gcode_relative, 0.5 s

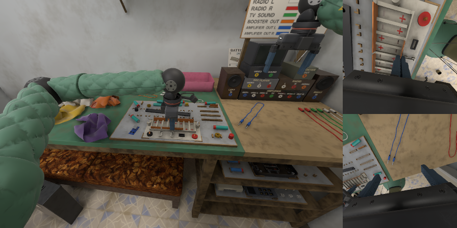R 727 -307 1087, 0 0 -100, 0 -100 0, 110. L 565 102 863, 1 0 -100, -99 -13 -1, 1. Base. Camera 148 17 1229, 80 17 -57, 21 -98 0

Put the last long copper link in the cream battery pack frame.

T2 G91 G1 X0.0 Y0.0 Z0.0 A0.0 B0.0 C0.0 S16.4
